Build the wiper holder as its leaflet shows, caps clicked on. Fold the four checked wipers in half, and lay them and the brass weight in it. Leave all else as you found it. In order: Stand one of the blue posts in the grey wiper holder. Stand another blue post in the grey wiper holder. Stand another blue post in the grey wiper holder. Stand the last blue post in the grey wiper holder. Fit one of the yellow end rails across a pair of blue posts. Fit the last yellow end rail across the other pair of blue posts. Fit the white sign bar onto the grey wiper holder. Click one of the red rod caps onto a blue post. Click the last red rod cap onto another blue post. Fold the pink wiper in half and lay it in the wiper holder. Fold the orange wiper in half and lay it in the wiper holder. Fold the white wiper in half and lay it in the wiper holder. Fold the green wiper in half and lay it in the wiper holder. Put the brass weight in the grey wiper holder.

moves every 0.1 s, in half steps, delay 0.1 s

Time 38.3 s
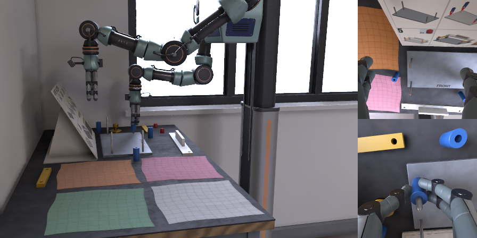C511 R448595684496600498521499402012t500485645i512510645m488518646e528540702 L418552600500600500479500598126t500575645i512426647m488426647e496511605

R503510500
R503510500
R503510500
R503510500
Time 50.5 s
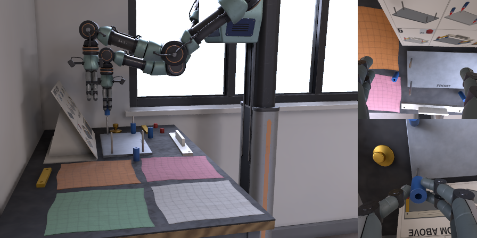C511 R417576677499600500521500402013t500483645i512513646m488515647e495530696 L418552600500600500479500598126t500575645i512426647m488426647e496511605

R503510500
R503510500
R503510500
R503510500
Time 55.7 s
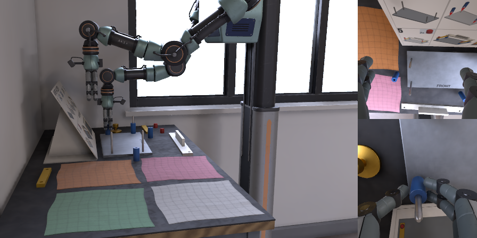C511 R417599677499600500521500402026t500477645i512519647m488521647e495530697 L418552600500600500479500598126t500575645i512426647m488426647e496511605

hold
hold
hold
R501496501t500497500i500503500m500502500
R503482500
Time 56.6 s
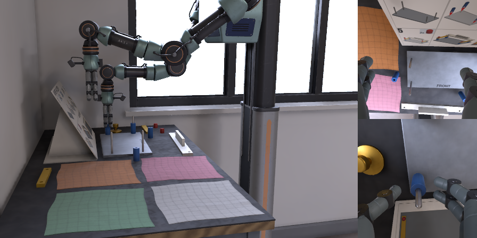C511 R417593677498600500521500402049t500466645i512533646m488532647e496531697 L418552601500600500479500598126t500575645i512426647m488426647e496511605

R503432500
R501442501
R500456500
R501474499
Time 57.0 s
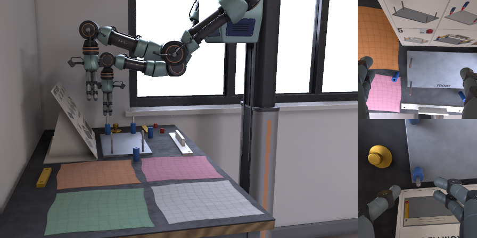C511 R418580677498600500521500402049t500466645i512533646m488532647e496530696 L418552601500600500479500598126t500575645i512426647m488426647e496511605

hold
hold
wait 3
B500505500
B499514500
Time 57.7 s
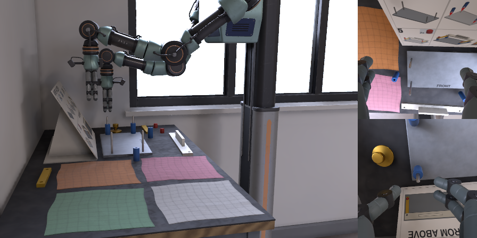C511 R417577677499600500521500402049t500466645i512533646m488532647e495530696 L418552600500600500479500598126t500575645i512426647m488426647e496511605

B498525500
B498534500
B498543500
R504496496 B497552499
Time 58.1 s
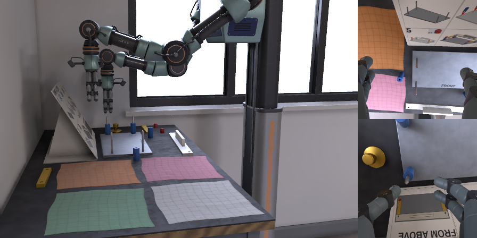C511 R420577670499600499521500402049t500466645i512533646m488532647e498530687 L421552593500600500479501598126t500575645i512426647m488426647e499511597

B496560499
B496564499
B496568500
B495571500
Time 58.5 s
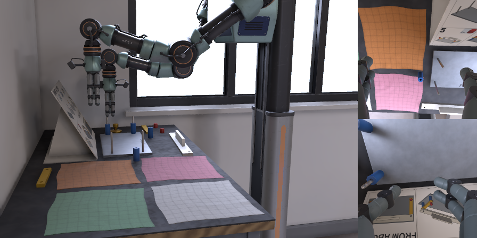C511 R426577647499600500520500402049t500466645i512533646m488532647e504530665 L427552570500600500479500598126t500575645i512426647m488426647e505511575

B495572500
B495573500
B496570499
B496567499
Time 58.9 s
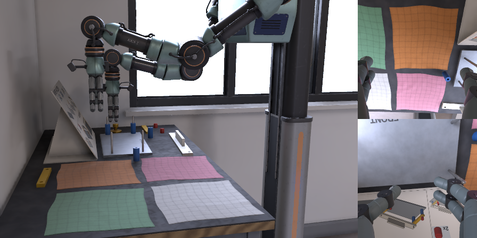C511 R434577618499600500520500402049t500466645i512533646m488532647e512530637 L435552542500600500479500598126t500575645i512426647m488426647e513511547

B496561500
B496555500
B497548500
B498540500
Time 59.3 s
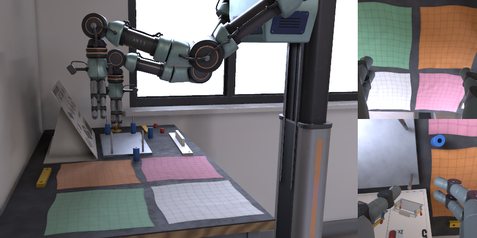C511 R441577593499600500520500402049t500466645i512533646m488532647e519530612 L442552516500600500479500598126t500575645i512426647m488426647e520511521

B498530500
B499521499
B499510500
hold
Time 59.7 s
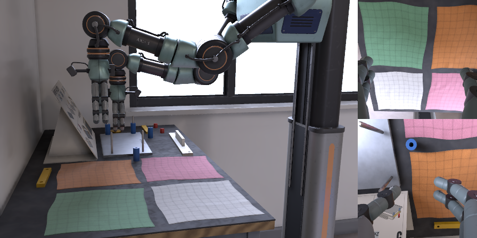C511 R445577580499600500520500402049t500466645i512533646m488532647e523530599 L446552503500600500479500598126t500575645i512426647m488426647e523511509

hold
hold
hold
hold
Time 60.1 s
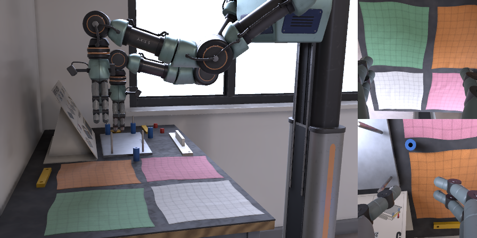C511 R445577581499600500520500402049t500466645i512533646m488532647e523530599 L446552504500600500479500598126t500575645i512426647m488426647e524511508

R513500501t500501500i500499500
R522506509
R535512518
R544518520501498499500
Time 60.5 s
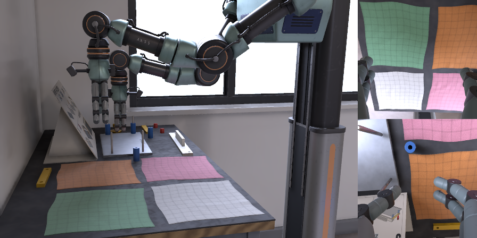C511 R447577581499600500520500402049t500467645i512532646m488532647e525531599 L446552503500600500479500598126t500575645i512426647m488426647e524511508

R547524520
R544528517500500497500
R539534513
R533540511
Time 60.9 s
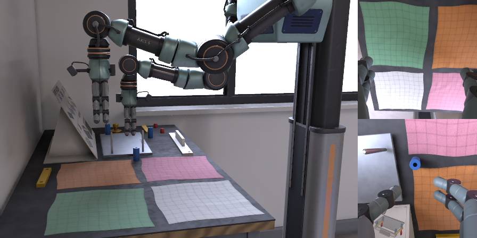C511 R456582585500600500521500402048t500467645i512532646m488532647e533535602 L446552503500600500479500598126t500575645i512426647m488426647e524511508

R523534507
R517526505
R509512502
R506504500
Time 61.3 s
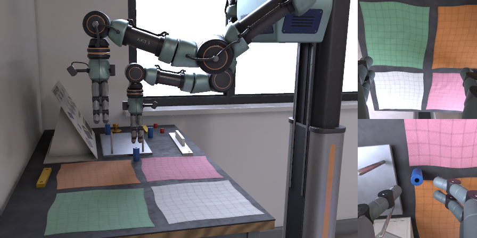C511 R460589586500600500521500402048t500467645i512532646m488532647e538537604 L446552503500600500479500598126t500575645i512426647m488426647e524511508

hold
hold
R501506501t500505500i500495500m500494500
R501514501
R501524501t500505500i500495500
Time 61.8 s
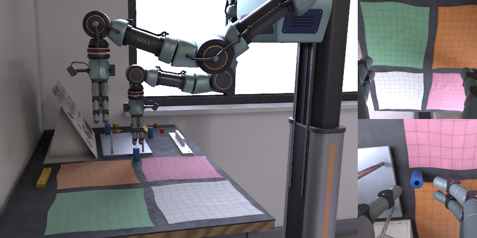C511 R461591586500600500521500402047t500468645i512531647m488532647e539537604 L446552503500600500479500598126t500575645i512426647m488426647e524511508

R501530501m500497499
R501534501t500508498i500494499m500494498
R501532501t500501500i500499500m500499500
R501526501
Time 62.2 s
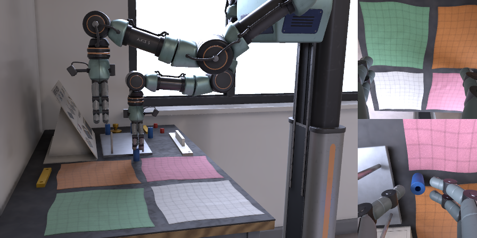C511 R461597587501600500521500402035t500474645i512526646m488525646e539537604 L446552503500600500479500598126t500575645i512426647m488426647e524511508

R501520501t500497501
hold
hold
hold
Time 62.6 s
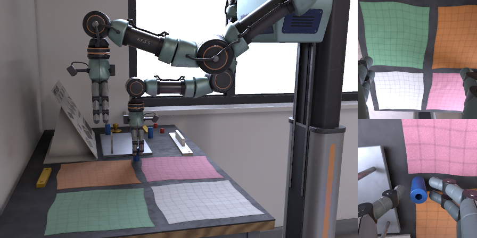C511 R461602587501600500521500402035t500473645i512525646m488525647e538537605 L446552503500600500479500598126t500575645i512426647m488426647e524511508

hold
hold
R501498501
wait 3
Rt500505500i500495500m500495500
hold
Rt500505500m500495500
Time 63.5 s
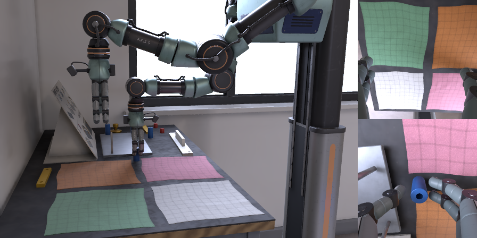C511 R461602587500600500521500402031t500475645i512524646m488524647e538537605 L446552503500600500479500598126t500575645i512426647m488426647e524511508

Rt500505500i500495500m500495500
Rt500505500i500496500m500495500
Rt500505500i500496500m500495500
Rt500505500i500495500m500495500
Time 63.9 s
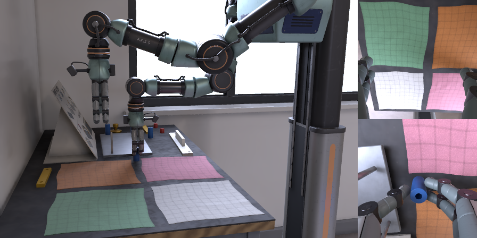C511 R461602587500600500521500402020t500481645i512518646m488518647e538537605 L446552503500600500479500598126t500575645i512426647m488426647e524511508

Rt500499500m500499500
Rt500499500i500495500
R503500500t500502499i500499500m500497499
Rt500509497i500497499m500493498
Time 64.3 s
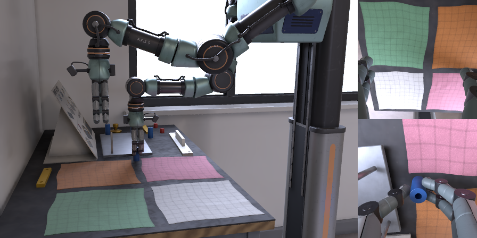C511 R461601587500600500521500402018t500481646i512514647m488517647e538537605 L446552503500600500479500598126t500575645i512426647m488426647e524511508

Rt500515494i500493497m500489496
Rt500513495
hold
Ri500492497m500489496
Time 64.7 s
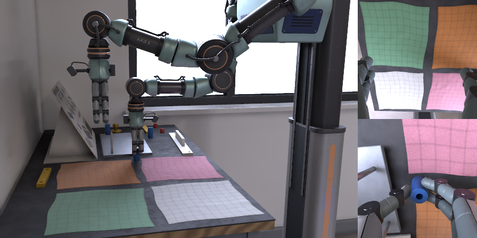C511 R461602587500600500521500402014t500484645i512514646m488516647e538537605 L446552503500600500479500598126t500575645i512426647m488426647e524511508

Rt500512496
hold
Rt500513495
Ri500491497m500488496
R503490500
R503474500t500514494i500491496
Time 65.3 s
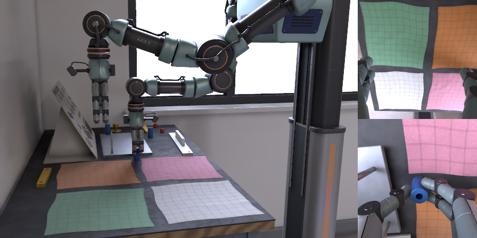C511 R461602587500600500521500402014t500484645i512514646m488516647e538537605 L446552503500600500479500598126t500575645i512426647m488426647e524511508

R501456499
R501440499i500490496m500487495
R501428499
R500420500t500515494
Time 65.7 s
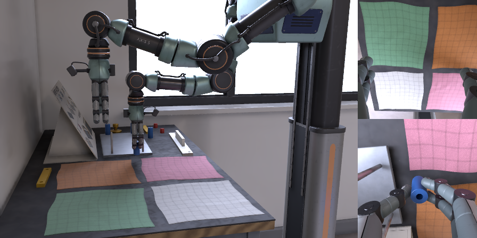C511 R461594587500600500521500402014t500484645i512514646m488516647e539538605 L446552503500600500479500598126t500575645i512426647m488426647e524511508

R493426505i500489496m500486495
R482434508
R468450515
R453464520
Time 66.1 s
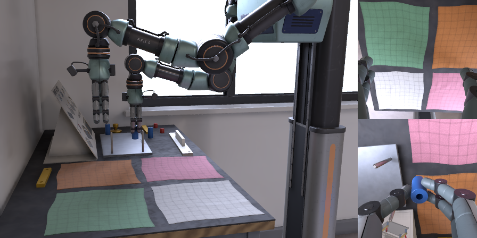C511 R459579588500600500521500402013t500485645i512514646m488516647e536537604 L446552503500600500479500598126t500575645i512426647m488426647e524511508

R441480525
R429490528
R428496530
R431496530
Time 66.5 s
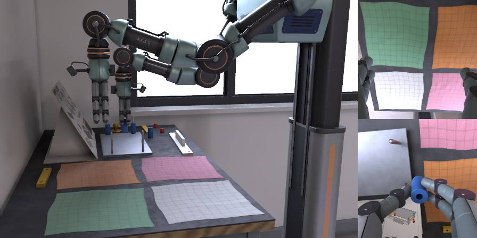C511 R447575593501600500521500402013t500485645i512514646m488516647e524532608 L446552503500600500479500598126t500575645i512426647m488426647e524511508

R441496525
R456496517
R474498511
R490498505
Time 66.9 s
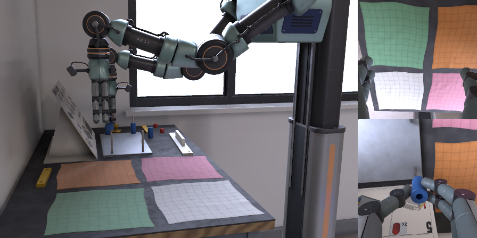C511 R434575598501600500521500402013t500485645i512514646m488516647e512525611 L446552503500600500479500598126t500575645i512426647m488426647e524511508

hold
hold
R507498501500500503500
R511500502 L503498500
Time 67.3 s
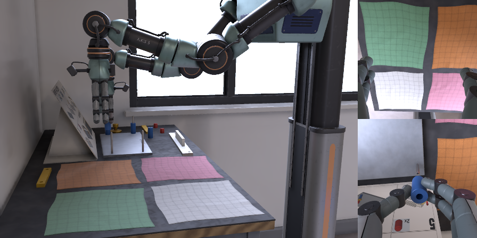C511 R433575599500600500521500402013t500485645i512514646m488516647e511524612 L446552503500600500479500598126t500575645i512426647m488426647e524511508

R516500503497500503500
R517500502
R516502503497500503500
R513500503
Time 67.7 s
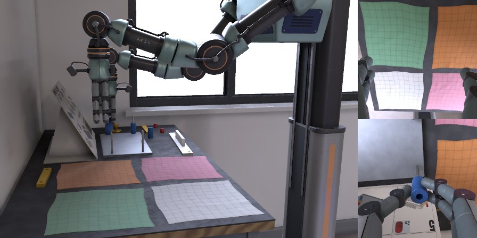C511 R435575599499600499521499402013t500485645i512514646m488516647e514526613 L446552503500600500479500598126t500575645i512426647m488426647e524511508

hold
hold
hold
R503500500
R503506500
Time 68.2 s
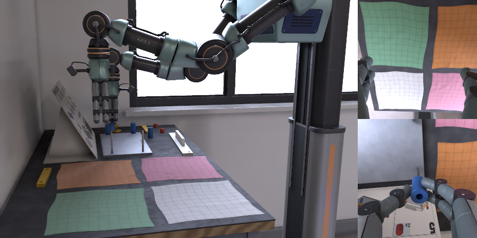C511 R436576600498600498521499402013t500485645i512514646m488516647e516527614 L446552503500600500479500598126t500575645i512426647m488426647e524511508

R503510500
R504510498
R504508498
R503510500
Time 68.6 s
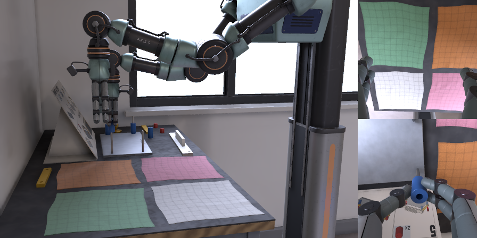C511 R436578600498600498521499402013t500485645i512514646m488516647e516528614 L446552503500600500479500598126t500575645i512426647m488426647e524511508

R503510500
R501510499
R501510499
R503510500
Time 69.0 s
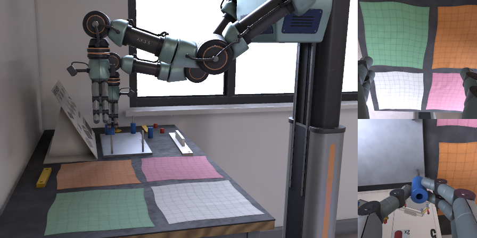C511 R436580600498600498521499402013t500485645i512514646m488516647e516528614 L446552503500600500479500598126t500575645i512426647m488426647e524511508

R503510500
R503510500
R503510500
R503508500
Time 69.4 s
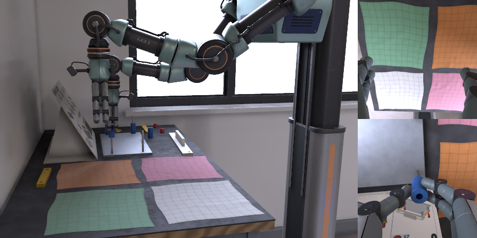C511 R436583600498600498521499402013t500485645i512514646m488516647e516528614 L446552503500600500479500598126t500575645i512426647m488426647e524511508

R503510500
R504510498
R504510498
R503510500
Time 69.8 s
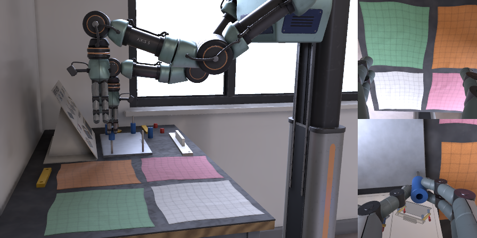C511 R436585600498600498521499402013t500485645i512514646m488516647e517528613 L446552503500600500479500598126t500575645i512426647m488426647e524511508

R503510500
R503510500
R504508498
R504508498
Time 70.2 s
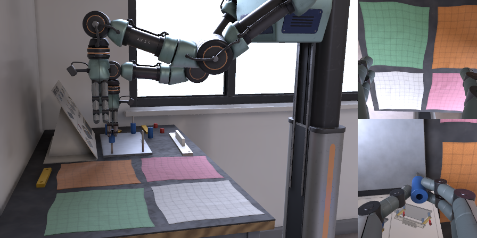C511 R436588600498600498521499402013t500485645i512514646m488516647e517528613 L446552503500600500479500598126t500575645i512426647m488426647e524511508

R503510500
R503512500
R503510500
R504508498
